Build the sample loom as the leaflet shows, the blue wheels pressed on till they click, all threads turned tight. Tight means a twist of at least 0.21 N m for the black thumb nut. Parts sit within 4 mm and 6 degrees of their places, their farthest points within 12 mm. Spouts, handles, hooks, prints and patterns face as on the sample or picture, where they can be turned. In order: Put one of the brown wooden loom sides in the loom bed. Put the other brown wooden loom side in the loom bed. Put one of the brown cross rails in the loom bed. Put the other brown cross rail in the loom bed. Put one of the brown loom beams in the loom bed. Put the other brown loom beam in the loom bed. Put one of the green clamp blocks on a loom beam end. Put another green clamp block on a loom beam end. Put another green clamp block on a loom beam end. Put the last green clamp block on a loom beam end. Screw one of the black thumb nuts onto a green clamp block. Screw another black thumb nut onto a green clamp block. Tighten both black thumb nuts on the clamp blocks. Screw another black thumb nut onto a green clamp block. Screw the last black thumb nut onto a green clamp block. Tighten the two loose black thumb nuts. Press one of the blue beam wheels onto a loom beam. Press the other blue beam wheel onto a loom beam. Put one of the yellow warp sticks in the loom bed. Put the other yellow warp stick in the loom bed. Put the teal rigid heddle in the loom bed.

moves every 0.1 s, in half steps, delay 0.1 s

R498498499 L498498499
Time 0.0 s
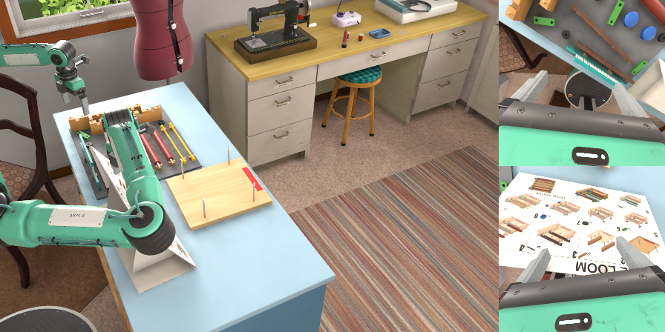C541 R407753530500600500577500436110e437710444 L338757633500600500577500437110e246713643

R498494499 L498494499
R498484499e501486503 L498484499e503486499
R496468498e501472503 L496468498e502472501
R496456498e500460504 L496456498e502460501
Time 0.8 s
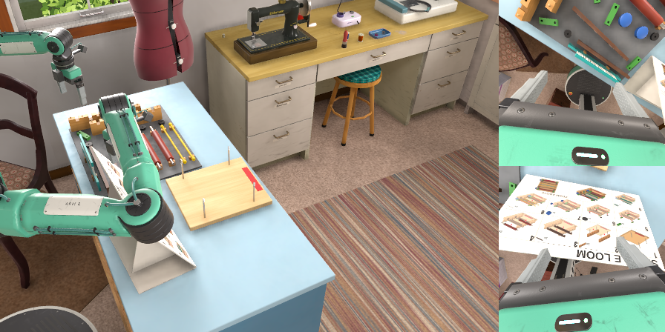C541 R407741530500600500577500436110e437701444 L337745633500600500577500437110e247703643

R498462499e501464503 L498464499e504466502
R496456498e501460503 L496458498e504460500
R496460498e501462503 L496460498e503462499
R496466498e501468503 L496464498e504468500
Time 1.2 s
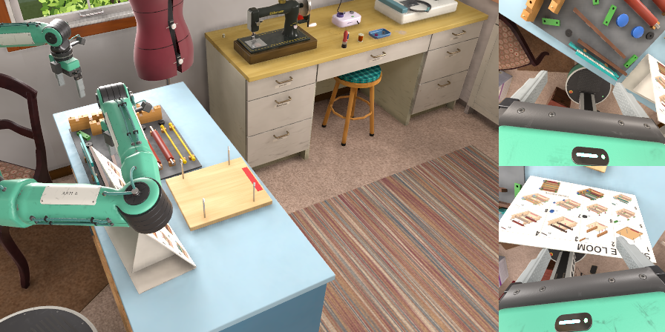C541 R407733530500600500577500436110e437693444 L338737633500600500577500437110e247695643

R498468499e501470503 L498466499e504470500
R498470499e501470503 L498470499e504472500
R498468499e501470503 L499470497e504472502
R498466499e503468503 L498468499e504470502
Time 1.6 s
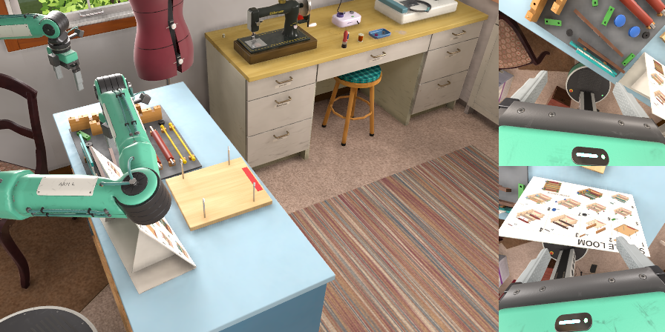C541 R407726530500600500577500436110e437686444 L338730633499600500577500437110e247688643

R498472499e501466503 L496472498e503468503
R497486497 L496486498e502480501
hold
R498498499
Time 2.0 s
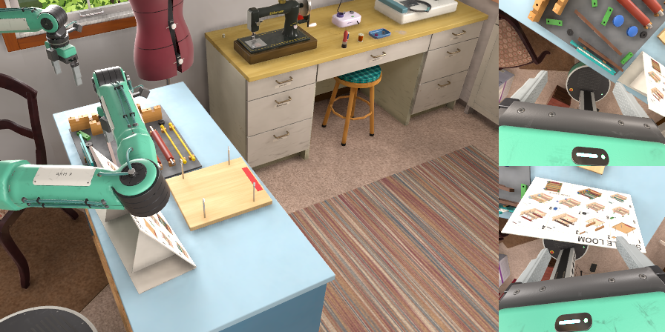C541 R407722530500600500577500436110e437679443 L337726633499600500577500437110e246682643

hold
hold
R496498498500546500500
R496498498500592500500
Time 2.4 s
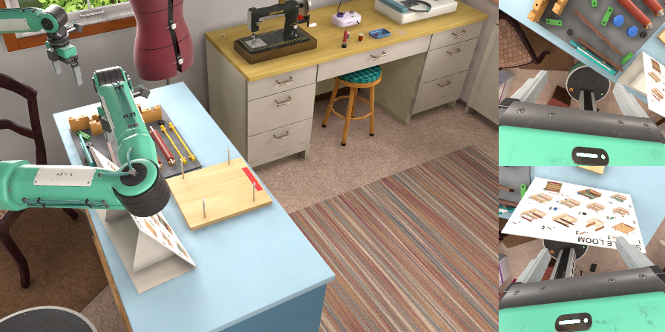C541 R407722530500600500574500433110e437679444 L338726633499600500577500437110e246682643

R498498499500610500500
R498498499498610499500e499488502
R499498497498610499500
R496496498501612498500
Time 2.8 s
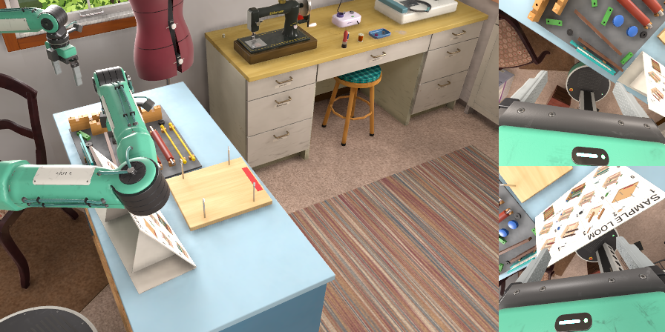C541 R407722530500600499503499400110e437678444 L338726633499600500577500437110e246682643

R496496498501612498500
R496498498500602500500e499490502
R498498499500564500500
R498498499500524500500
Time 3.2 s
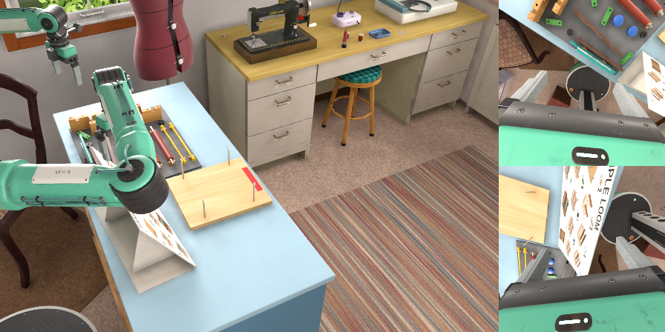C541 R407722530500600500433500426110e437677443 L338726633500600500577500437110e246682643

hold
hold
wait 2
R494496498
hold
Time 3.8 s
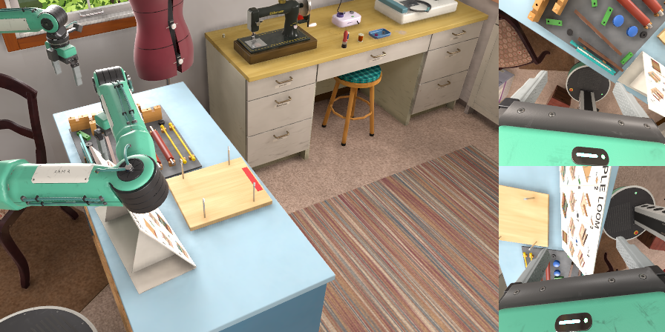C541 R407722530500600499429500429110e437676443 L338726633500600500577500437110e246682643

hold
R497498497
hold
hold
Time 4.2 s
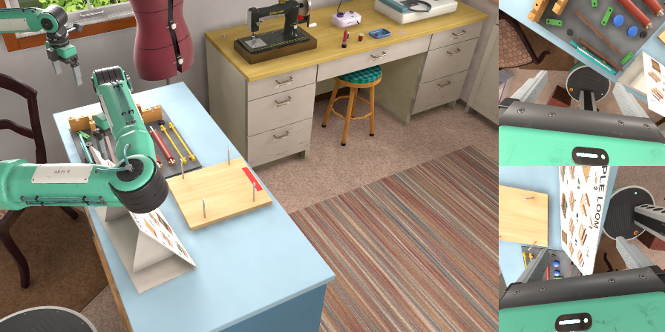C541 R406722530500600499429500429110e437676443 L337726633500600500577500437110e246682643

B499499500
B498496501
B495491503
L500496496 B492485505
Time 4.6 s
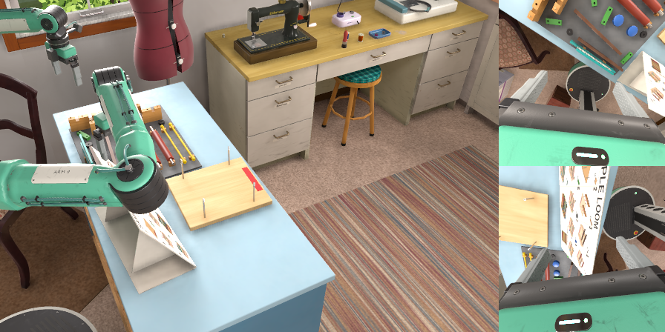C541 R407722529500600499430500429110e437676442 L337726632500600500578500437110e247682642

B489480506
R501498494 B486476507
B483472508
B481467510
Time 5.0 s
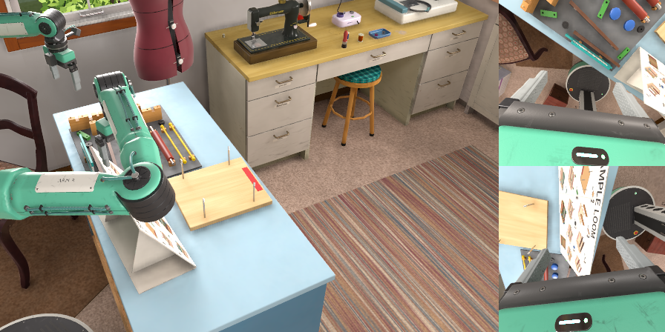C541 R410722522500600499431500428110e441676436 L339726623500600500579500438110e247682633

B479463511
B477459512
B475455513
B473452514
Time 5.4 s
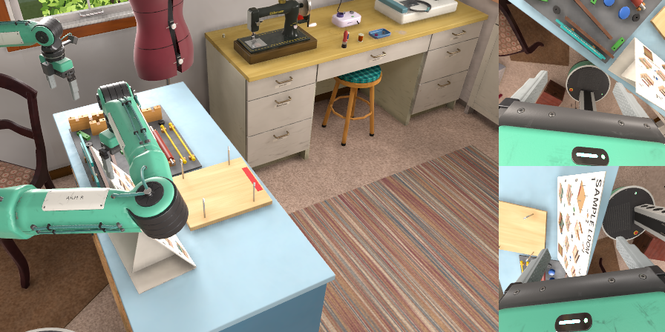C541 R415722509500600499433500425110e449676425 L341726607500600500581500441110e249682615

B471449515
B470445516
B469442517
B467441518
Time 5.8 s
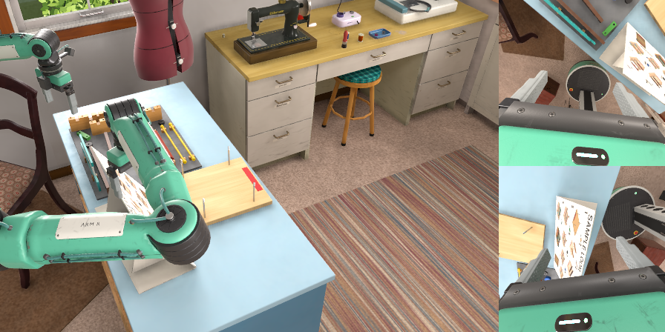C541 R424722490500600499437500422110e462676409 L345726586500600500583500445110e253682590

B466439518
B465437519
B465436519
B464435519
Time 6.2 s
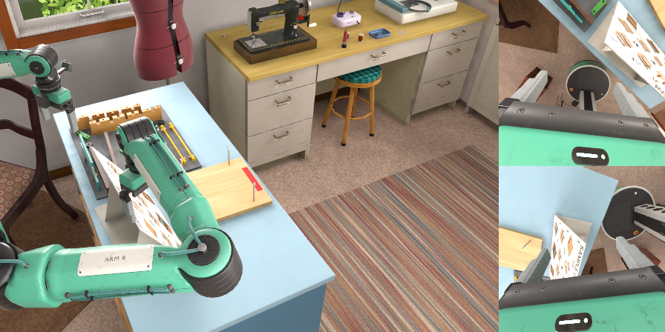C541 R435722470500600499442500419110e477676391 L351726561500600500586500450110e259682560

B464435519
B464435519
B464435519
B464436519
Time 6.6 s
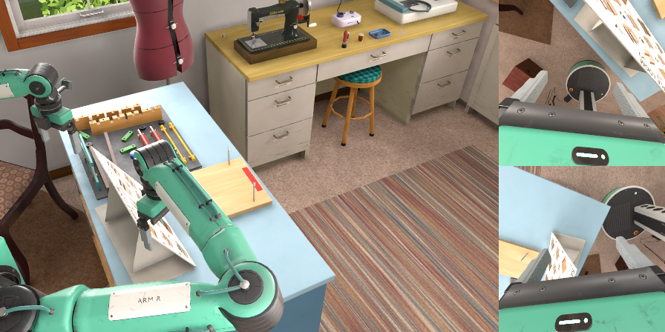C541 R449722449500600500446500416110e495676373 L359726535500600500589500455110e267682529

B465437519
B466439518
B467441518
B468443517
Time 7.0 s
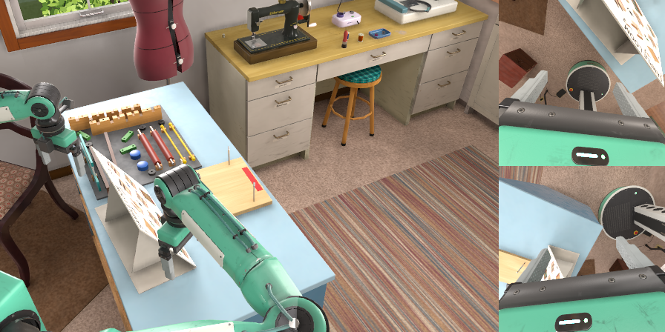C541 R462722429500600500451500413110e513676356 L368725510500600500592500460110e277682499

B470445516
B471448515
B473452514
B475455514
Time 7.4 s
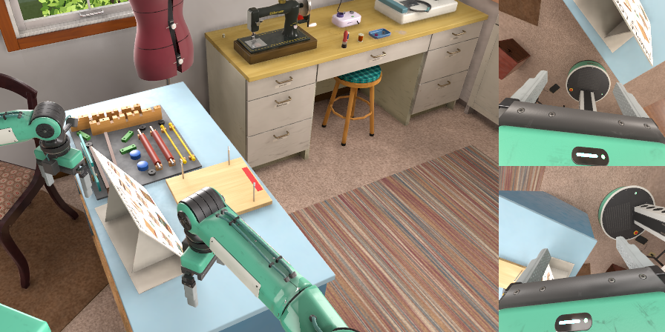C541 R475722414500600500455500411110e529676342 L377726489499600500593500464110e286682473

B477459513
B479463511
B481467509
B484471508
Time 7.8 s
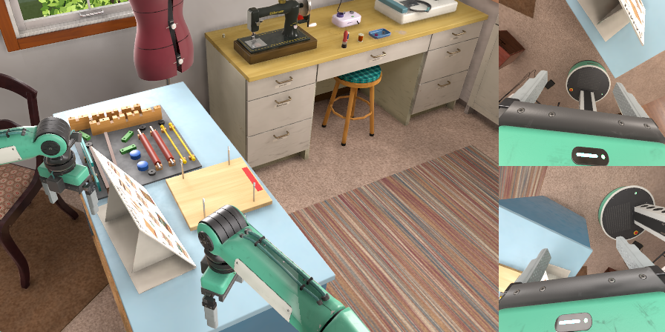C541 R485722402500600500459500409110e542676333 L385726474499600500595500468110e294682454

B487476507
B489481506
B491486505
B494491503
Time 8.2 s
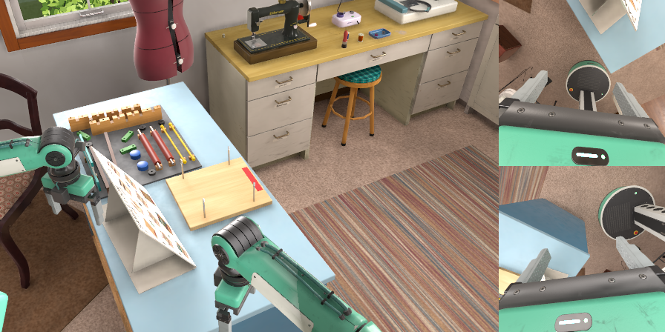C541 R491722396500600500460500408110e550676327 L389726466499600500595501470110e300682443

hold
hold
hold
hold
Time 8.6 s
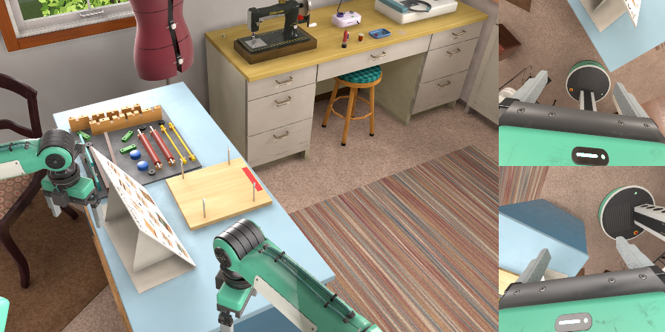C541 R491722395500600500461500408110e552676326 L389726465500600500595500470110e301682440

hold
hold
hold
hold
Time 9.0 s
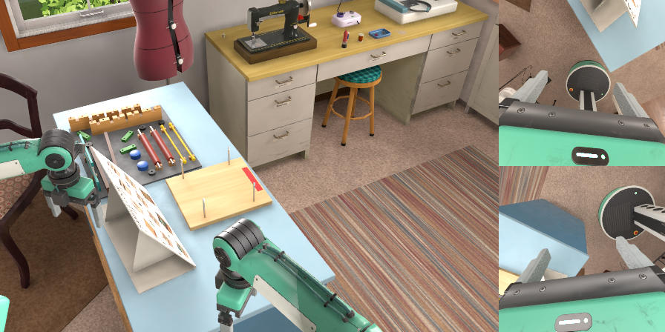C541 R491722395500600500461500408110e552676325 L389726464500600500595500470110e301682440

hold
hold
B501498501
B503495501
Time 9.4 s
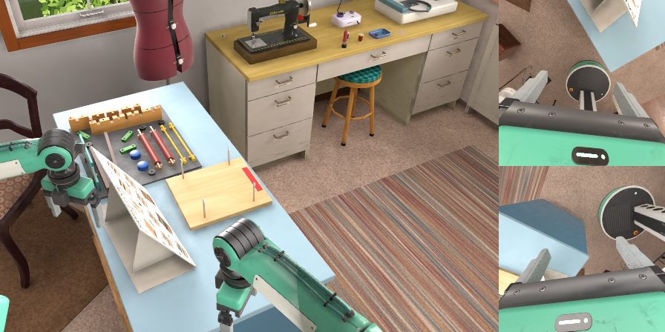C541 R491722395500600500461500408110e552676325 L389726465500600500595500470110e301682440

B505491502
B506488503
B508485505
B510482505
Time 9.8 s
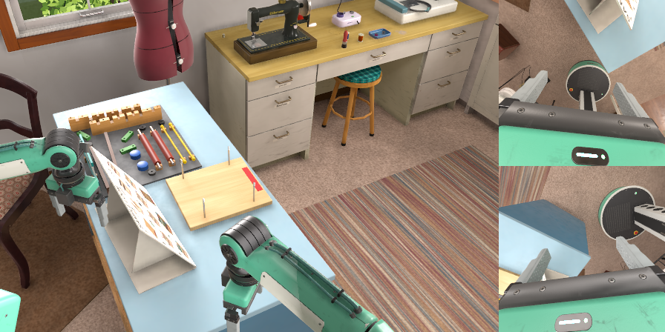C541 R495722397500600500461500408110e555676327 L393726466500600500596500471110e304682441

B512478506
B513475507
B514472508
B516470508
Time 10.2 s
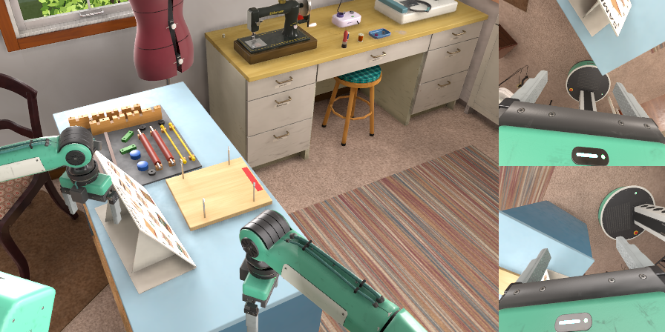C541 R504722401500600500463500407110e565676332 L400726468500600500596500473110e312682441

B518467509
B520464510
B521461511
B523458512
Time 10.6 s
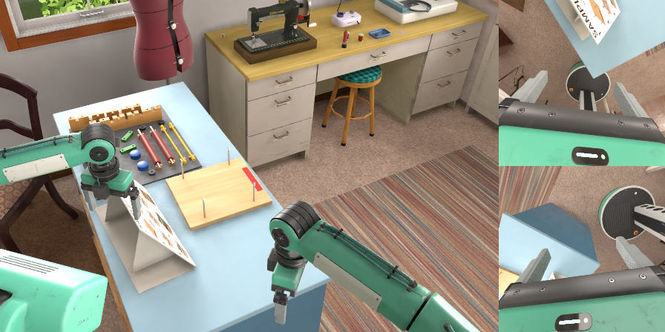C541 R518722407501600500466500406110e581676340 L412726471500600500597500475110e324682442

B524455512
B525453513
B526451514
B528449514
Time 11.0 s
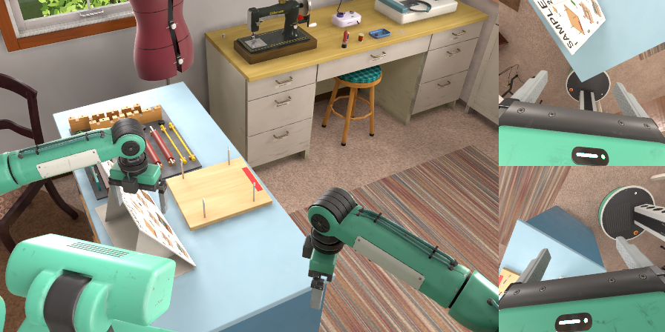C541 R537722416500600500470500405110e601676351 L428726476500600500598500479110e341682443

B529447514
B530445515
B531443516
B532442517
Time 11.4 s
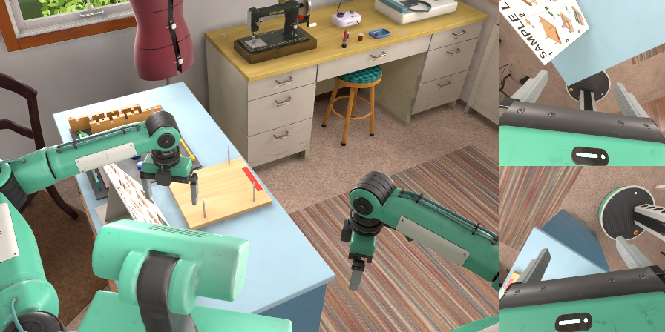C541 R558722428500600500474500403110e624676365 L447726483500600500599500483110e360682446

B533440517
B534438517
B535437517
B535436518
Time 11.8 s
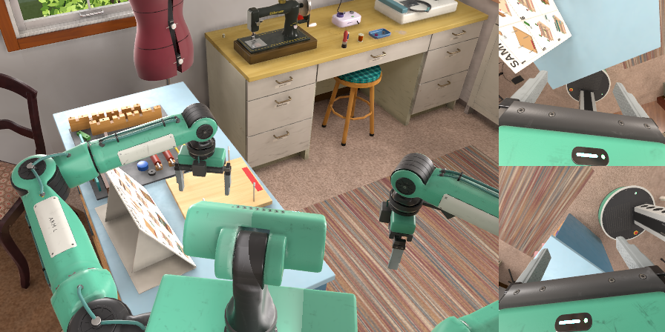C541 R581722442501600500479500402110e650676383 L468726491500600500599500489110e383682450

B535435518
B536435519
B536434519
B537433519
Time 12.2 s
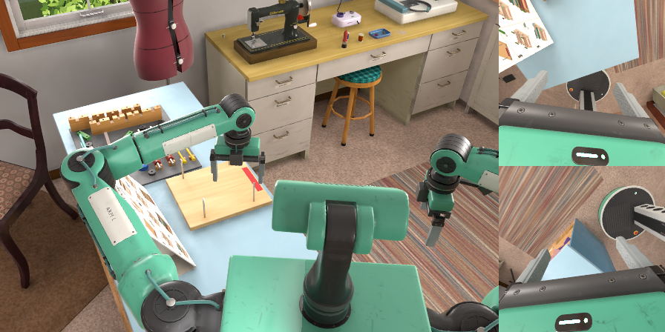C541 R605722459500600500484500401110e677676404 L489725502500600500600500494110e406682456

B537433518
B537433518
B536433519
B537433519
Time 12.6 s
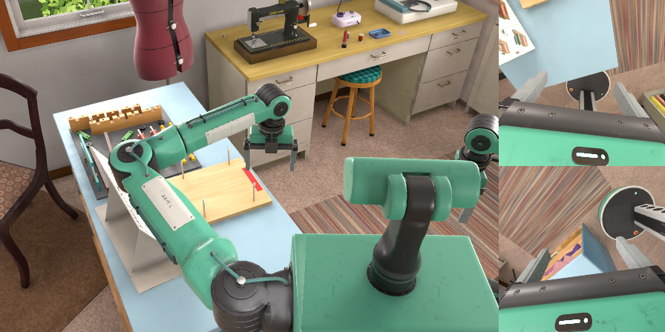C541 R629722478500600500490500401110e704676426 L511726514500600500600500500110e431682464

B537433519
B537434519
B536434518
B535435518
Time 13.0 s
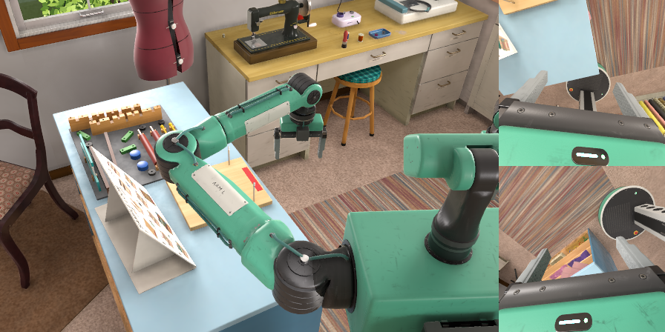C541 R652722498500600500496500400110e729676451 L531726527500600500600500506110e454682472

B535436518
B534438518
B533439517
B533440517
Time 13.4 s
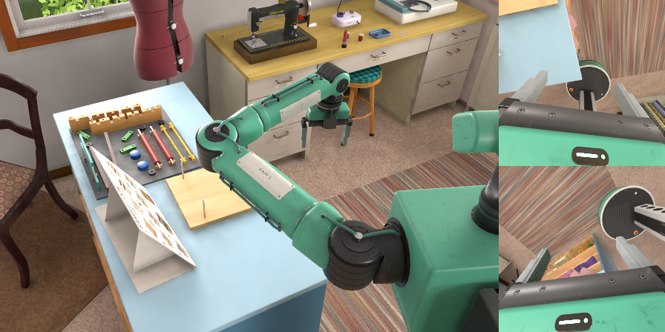C541 R672722518500600500501500400110e752676475 L551726540500600500599500511110e476682482

B532441516
B531443516
B530445515
B529447515
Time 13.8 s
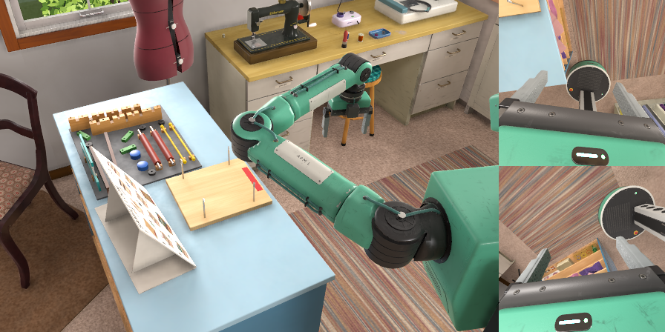C541 R690722537500600500506500400110e772676499 L567726554500600500599500516110e496682491

B528449514
B527451514
B525453513
B524455512
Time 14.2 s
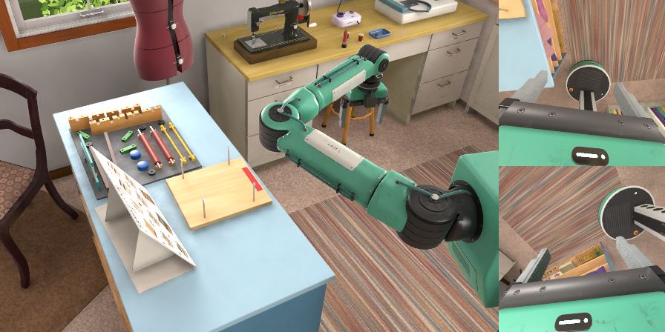C541 R704722555500600500510500401110e789676520 L581726566500600500598500520110e513682501

B523458511
B521461511
B519464510
B518467510
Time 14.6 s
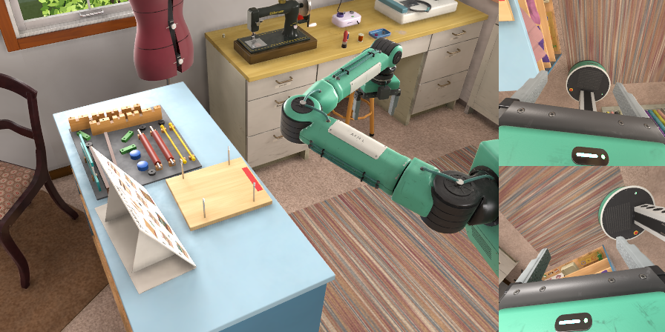C541 R716722569500600500514500401110e802676538 L592726577500600500597501523110e527682509

B517470509
B515472508
B513475506
B511478506
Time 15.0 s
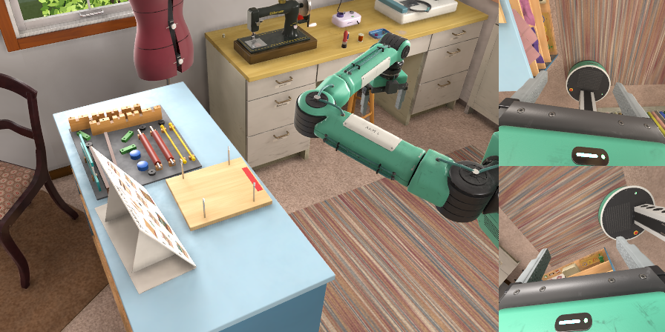C541 R723722580500600500516500401110e811676552 L600726584500600500597500526110e537682516

B510482505
B508485504
B506488503
B504491503
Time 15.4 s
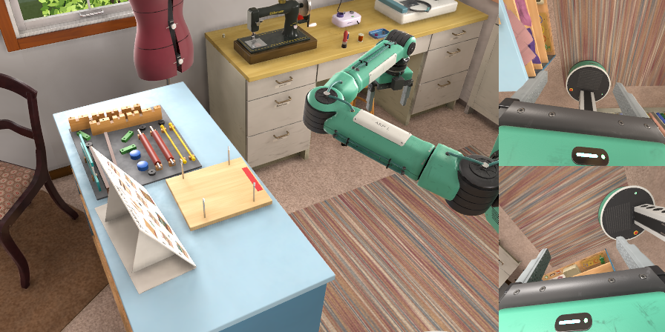C541 R728722586500600500518500402110e816676560 L604726589500600500596500527110e543682520

B503495502
hold
hold
hold
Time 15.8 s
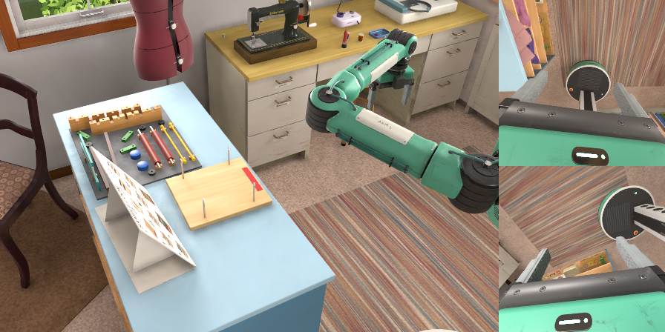C541 R729722588500600500518500402110e818676563 L605726590500600500596500527110e545682521

B501499501
B502497503
B504494507
B507491511
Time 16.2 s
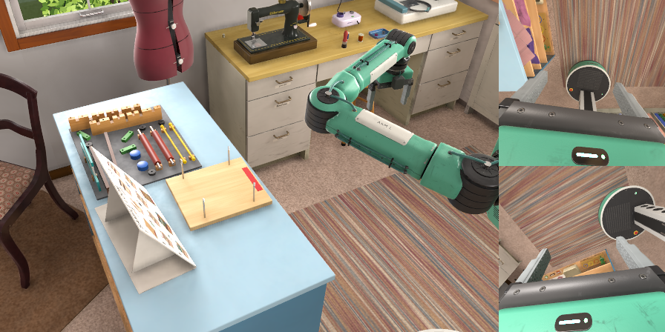C541 R728722589501600500519500402110e818676564 L605726590500600500596500528110e545682521

B510488515
B512485518
B515482522
B517479526
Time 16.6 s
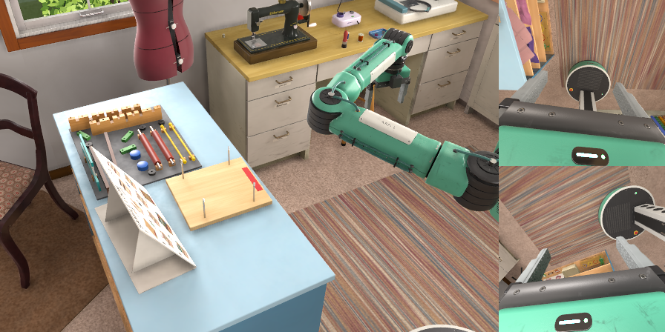C541 R726722596501600500523500403110e817676575 L603726592500600500595500533110e546682520

B520477530
B522474533
B524471536
B526468539
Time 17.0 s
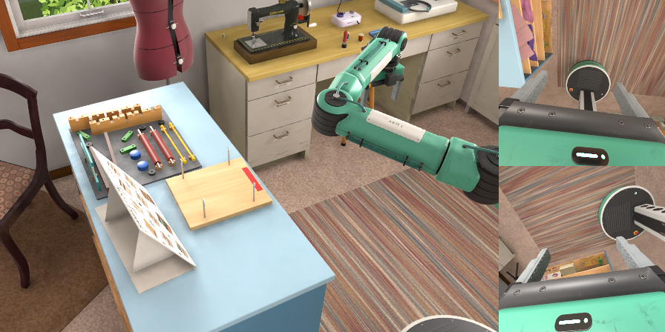C541 R721722611501600500532500405110e813676596 L599726594500600500591500541110e549682518

B529466542
B531464546
B533462549
B535460551
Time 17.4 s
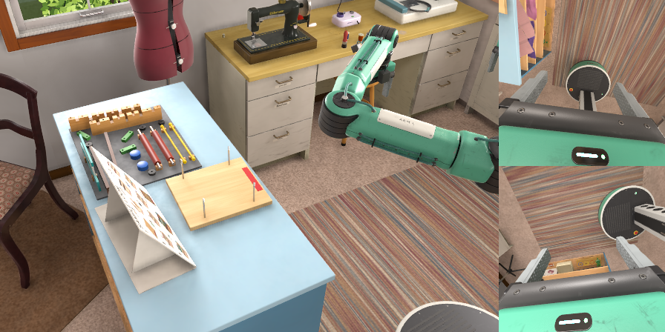C541 R713722630500600500544500410110e806676627 L593726598500600500585500553110e553682515

B537458554
B538456557
B540454559
B542452561
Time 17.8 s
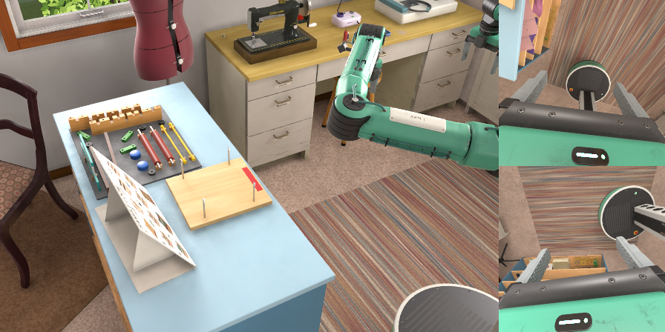C541 R697722653501600500559500419110e790676664 L585726601500600500575500566110e559682513

B544450563
B545449565
B546448567
B547447568
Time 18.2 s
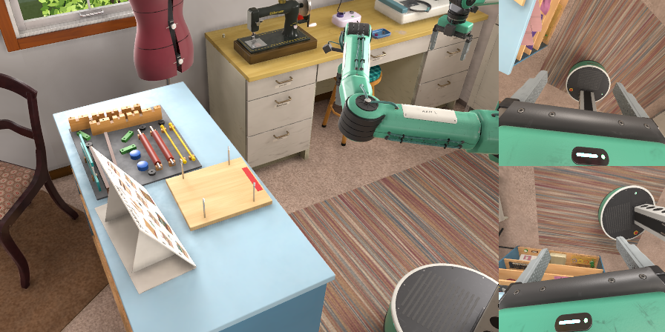C541 R675722675500600500573500432110e765676704 L575726603500600500561500579110e566682512

B548446570
B549446571
B550445572
B550444572
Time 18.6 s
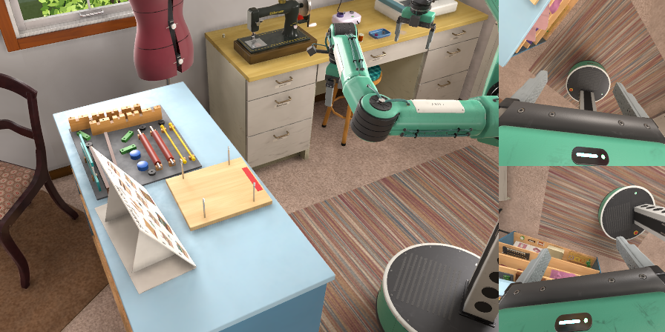C541 R647722695500600500586500449110e728676741 L564725603500600500543500590110e575682512

B551443573
B551443573
B551443574
B551444574
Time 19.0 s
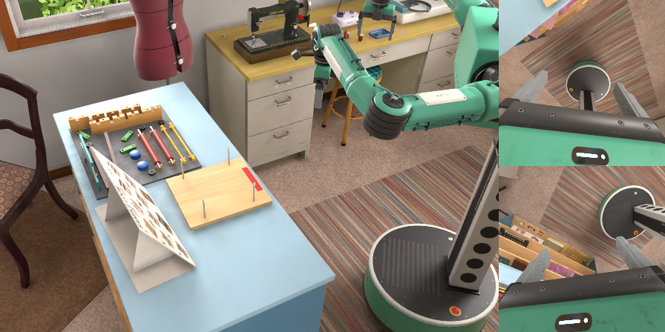C541 R613722708500600500595500469110e683676771 L552726601500600500522500598110e583682514

B551444573
B551444573
B550444572
B549444571
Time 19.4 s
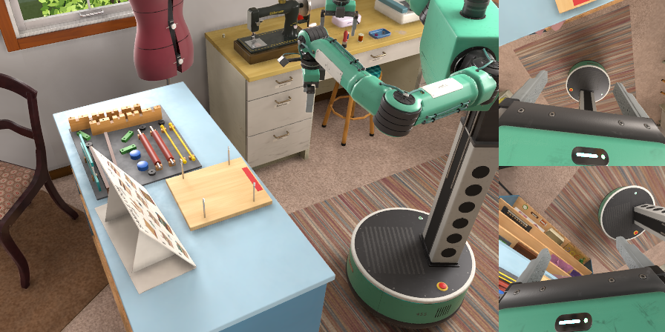C541 R577722713500600500600500491110e631676790 L542726595500600500500500600110e591682517

B548445570
B548446570
B547448568
B546449566
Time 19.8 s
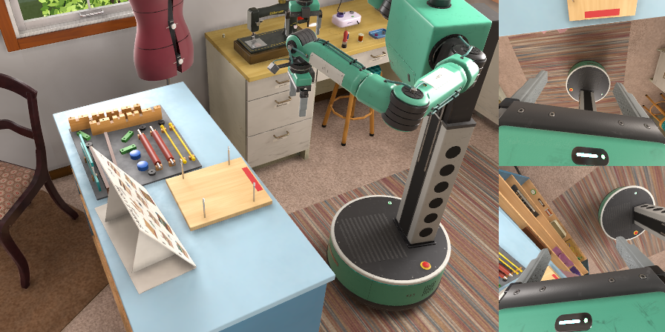C541 R543722712500600500599500512110e579676798 L533725588500600500479500598110e597682523

B545450565
B543451563
B541453561
B540454558
